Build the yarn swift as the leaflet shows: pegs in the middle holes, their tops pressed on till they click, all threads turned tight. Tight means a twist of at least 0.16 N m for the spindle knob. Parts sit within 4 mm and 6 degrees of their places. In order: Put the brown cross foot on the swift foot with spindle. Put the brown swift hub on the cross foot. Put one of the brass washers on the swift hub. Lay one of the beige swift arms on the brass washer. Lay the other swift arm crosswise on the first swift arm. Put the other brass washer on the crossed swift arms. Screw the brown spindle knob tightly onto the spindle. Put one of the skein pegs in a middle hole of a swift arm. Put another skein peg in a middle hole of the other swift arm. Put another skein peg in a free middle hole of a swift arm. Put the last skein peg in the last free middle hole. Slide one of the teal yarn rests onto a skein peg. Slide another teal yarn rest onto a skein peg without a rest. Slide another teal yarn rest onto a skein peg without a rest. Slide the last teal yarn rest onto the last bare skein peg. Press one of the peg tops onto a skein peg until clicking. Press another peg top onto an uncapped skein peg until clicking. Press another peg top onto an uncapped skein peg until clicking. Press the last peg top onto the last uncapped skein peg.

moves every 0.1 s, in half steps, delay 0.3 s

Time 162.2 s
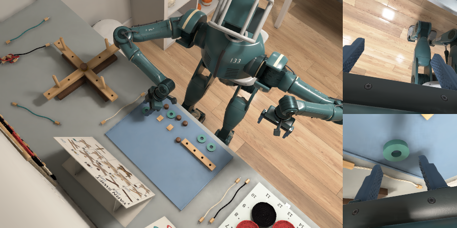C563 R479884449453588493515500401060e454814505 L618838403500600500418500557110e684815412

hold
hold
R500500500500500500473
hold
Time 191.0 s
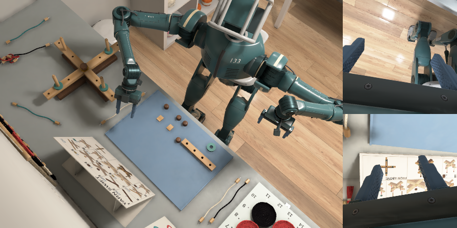C563 R459860427484583447596501471060e451811529 L618838403500600500418500557110e684815412

R604522463502488499500e518498414
R604524464502488499500e522504415
R605524467502488499500e528506412
R604522471502490500500
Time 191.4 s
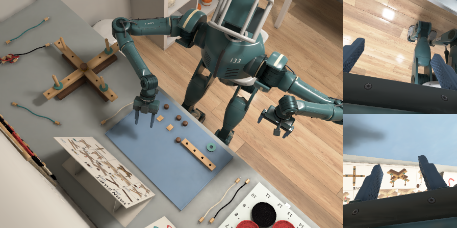C563 R482865417489584447598500480060e452811512 L618837403500600500418500557110e684815412

R606522473502490500500
R608522474504488499500
R605522477504488499500e548508424
R608524480502488499500e559508422
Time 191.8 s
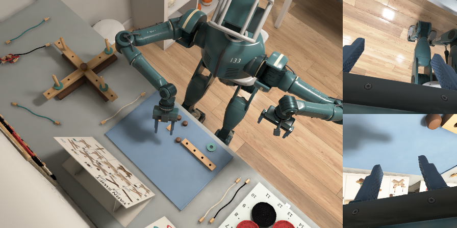C563 R505870410493585449599501488060e458812493 L618838403500600500418500557110e684815412

R608522480502488500500
R608522482502488499500
R608524482502490499500
R599520484502490500500
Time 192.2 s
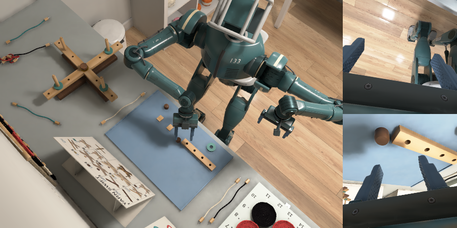C563 R531876404499587451600500498060e473815471 L618837403500600500418500557110e684815412

R590518488502490500500
R562512493
R528506497500496498500
hold
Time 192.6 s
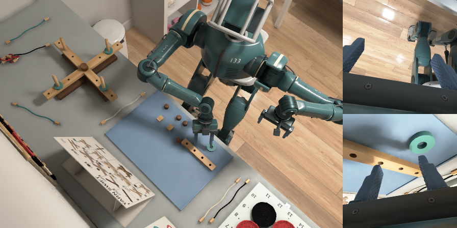C563 R551880400502588453600500505060e484819461 L618838403500600500418500557110e684815412

R500500502500500500500
hold
R500500500
R498508500
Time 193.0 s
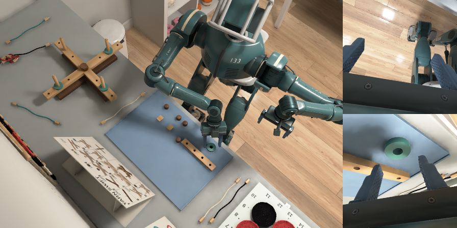C563 R559882399504588453600500508060e490821457 L618838403500600500418500557110e684815412

R500520502e500504500
R501530502502498500500
R501532502
R500524502
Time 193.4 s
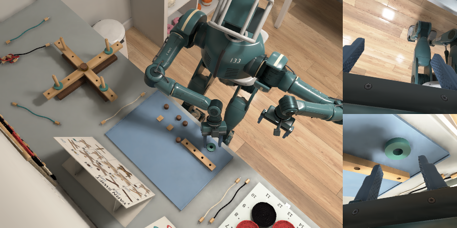C563 R559883400504588453600500508060e490821457 L618838403500600500418500557110e684815412

R500510500
hold
R500500500
hold
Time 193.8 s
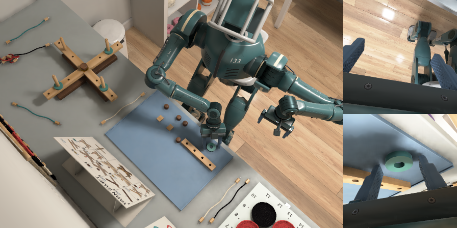C563 R559889400504589454600500509060e491823457 L618838403500600500418500557110e684815412

R500500500500500500473
R500500500
hold
hold
hold
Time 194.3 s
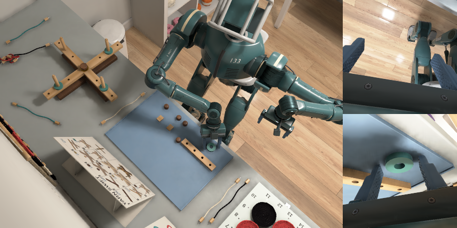C563 R559889400504589454600500509056e491823457 L618838403500600500418500557110e684815412

hold
R493484504500502500500
R480456514500504500500
R460442527500506500500
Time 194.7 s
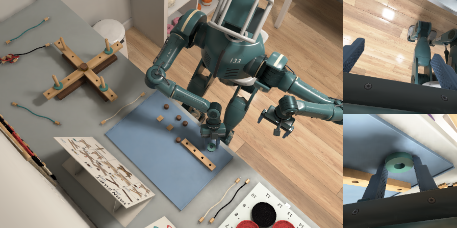C563 R559889400504589454600500509043e491823457 L618838403500600500418500557110e684815412

R433450543500510500500
R415464557500514500500e426468556
R408472561500516500500
R408478561502516500500
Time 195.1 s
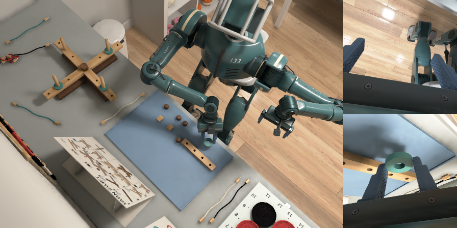C563 R553880404502589454600500505043e486819460 L618838403500600500418500557110e684815412

R408482561502514500500
R406480563500514500500e438482590
R406478563500516500500e442478599
R408478563502516500500
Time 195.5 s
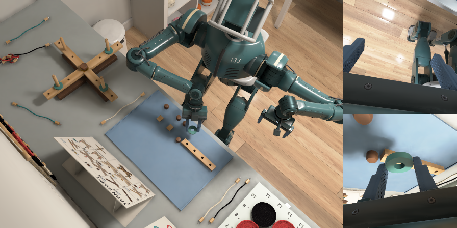C563 R533874418497589454600500494043e470814474 L618838403500600500418500557110e684815412

R406480563502516500500
R406480563501516502500
R405480565502514500500
R406478563500514500500e487496631
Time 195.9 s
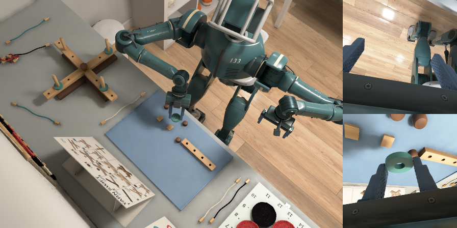C563 R513869431492588454599500483043e457810495 L618838403500600500418500557110e684815412

R406478563500516500500
R408480563502516500500
R408478563502516500500
R408478561500514502500
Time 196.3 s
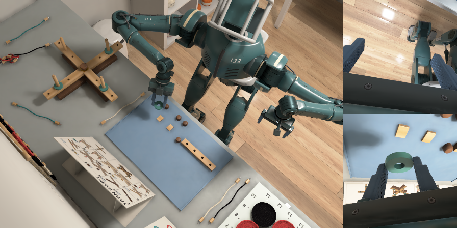C563 R493864445487588455596500472043e451810523 L618838403500600500418500557110e684815412

R406478563500514502500
R406480563500516500500
R408480563502516500500
R408478563502516500500
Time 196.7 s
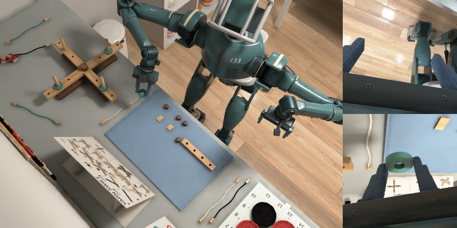C563 R473859459482588457592500462043e455813550 L618838403500600500418500557110e684815412

R408478561500516500500
R408478563500516500500
R408480563500514500500e529518532
R408478563500514502500e521518522
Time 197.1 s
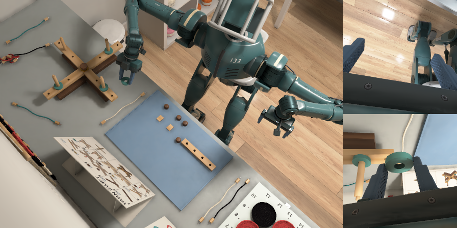C563 R453855473477589460587500451043e464817568 L618838403500600500418500557110e684815412

R408478563501516502500
R410480564502516500500
R408480563502516500500
R408478563500516502500
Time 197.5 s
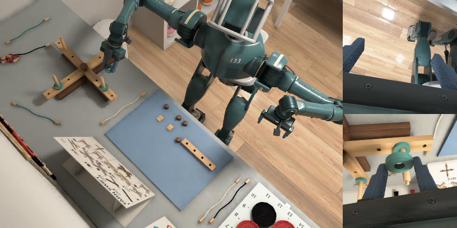C563 R433850487473588462581500442043e470821576 L618837403500600500418500557110e684815412

R408478563500516502500
R408478563500516500500
R408478563502514500500
R408480561502514500500
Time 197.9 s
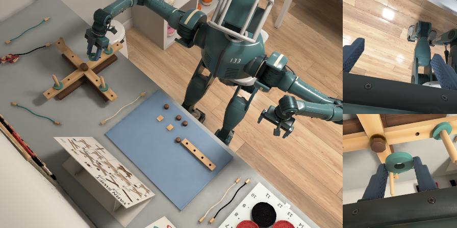C563 R410845503468588466573500432043e471821577 L618838403500600500418500557110e684815412

R408478561501516502500
R408480563500516502500
R408484563500516502500
R418502554501514502500
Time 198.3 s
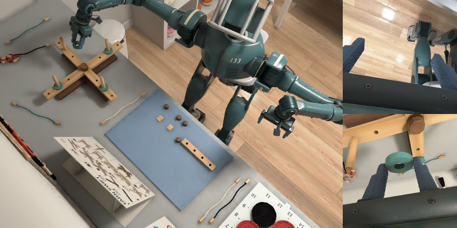C563 R393841515466589469567500425043e469819574 L618838403500600500418500557110e684815412

R438526540501512502500
R461530525501510502500
R483516510
hold
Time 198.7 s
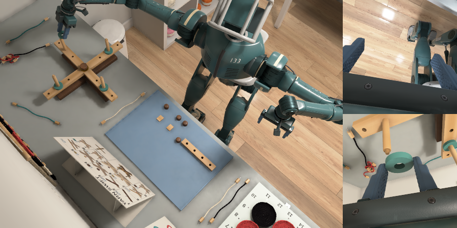C563 R374840528462589473558500419043e463816566 L618838403500600500418500557110e684815412

hold
hold
R500512498
R501522496
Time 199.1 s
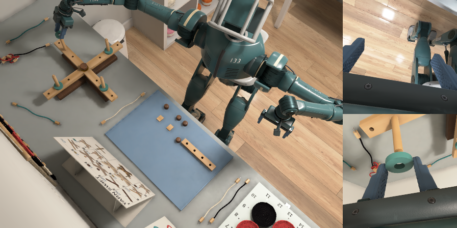C563 R371843530461588474555501417043e462815564 L618838403500600500418500557110e684815412

R500528498
R500532498
R500546500
R500558500
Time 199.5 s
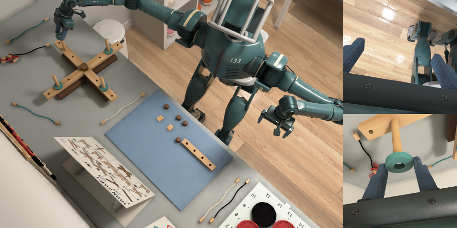C563 R371846529461588475555501417043e462816565 L618838403500600500418500557110e684815412

R500566502
R500566500
R500562500
R500556500
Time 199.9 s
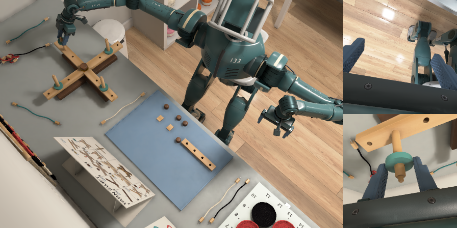C563 R371857529461588475555501417043e463817567 L618838403500600500418500557110e684815412

R500542500
R500528500
hold
R500504500
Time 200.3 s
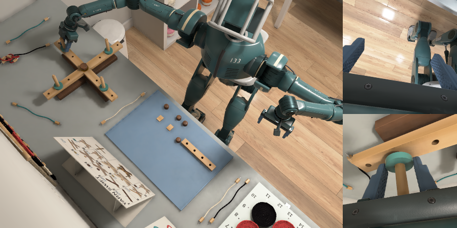C563 R371870530461588475555501417043e464818568 L618838403500600500418500557110e684815412

hold
hold
hold
hold
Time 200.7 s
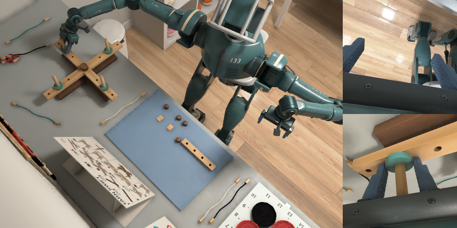C563 R371872530461588474555501417043e464818568 L618838403500600500418500557110e684815412

hold
hold
hold
hold
